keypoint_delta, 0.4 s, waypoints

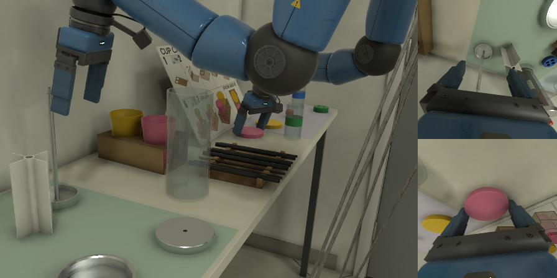R 141 344 1222, -21 94 27, -80 -1 -60, 89. L -219 155 687, -23 97 5, -22 0 -98, 94. Base. Camera 362, 1 30 95, 100 -4 0

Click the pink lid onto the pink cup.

R490460480496500497504500503 L499500500500500500502499500 B500500500
